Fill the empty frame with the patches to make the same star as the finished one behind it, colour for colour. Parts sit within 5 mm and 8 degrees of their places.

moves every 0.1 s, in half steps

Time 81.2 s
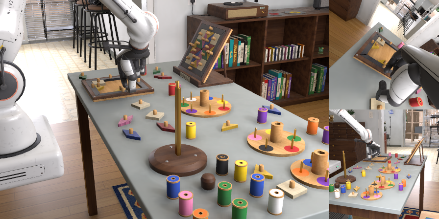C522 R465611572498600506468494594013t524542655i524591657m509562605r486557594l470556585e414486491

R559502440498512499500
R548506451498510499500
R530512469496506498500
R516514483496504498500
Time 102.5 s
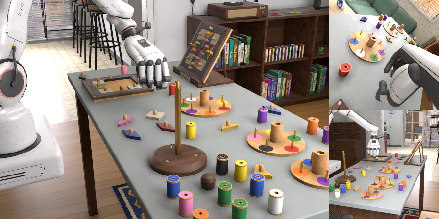C522 R488608562503600498567497425014t524542655i525591657m509562605r486557593l469556584e412491510

R552498400498514499500
R552498398496516498500
R553498401497514497500
R553500401499514497500
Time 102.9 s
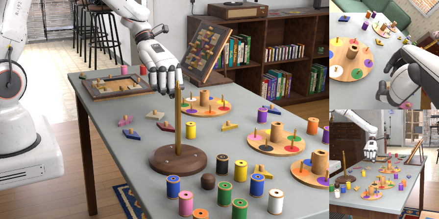C522 R499608541503600497558496419014t524542655i525591657m509562605r486557594l470555585e415489502

R552498400498514499500
R551496402498514499500
R553498403498514499500
R553500403496514498500
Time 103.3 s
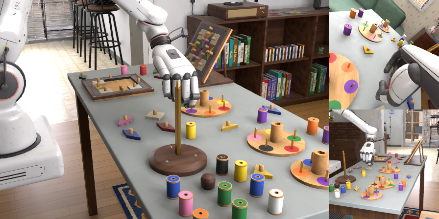C522 R511608520502600498550497413014t524542655i525591657m509562605r486557594l470555585e419488496

R553500401497514497500
R552500400499514497500
R553498401498514499500
R553498401496514498500
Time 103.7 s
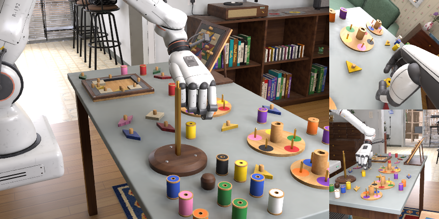C522 R522608499501600497541497409014t524542655i525591657m509562605r486557594l470555585e424489491

R554498399497514497500
R553498403499514497500
R553498401498514499500
R553500403496514498500
